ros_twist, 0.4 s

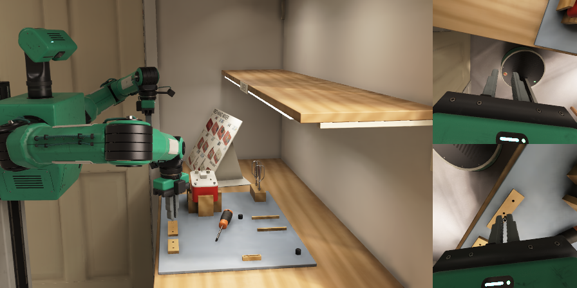R 466 -107 58, 0 1 -100, 64 77 1, 8. L 343 340 239, 0 0 -100, 11 -99 0, 26. Base. Camera 595 -1499 577, 0 98 -21, 100 -1 -1

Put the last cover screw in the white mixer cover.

right_twist: {linear: {x: 0.035, y: 0.127, z: 0.170}, angular: {x: 0.00, y: 0.03, z: 0.02}}
right_gripper: {position: 0.000}
left_twist: {linear: {x: 0.000, y: 0.000, z: 0.000}, angular: {x: 0.00, y: 0.00, z: 0.00}}
left_gripper: {position: 0.026}
cmd_vel: {linear: {x: 0.000, y: 0.000}, angular: {z: 0.000}}
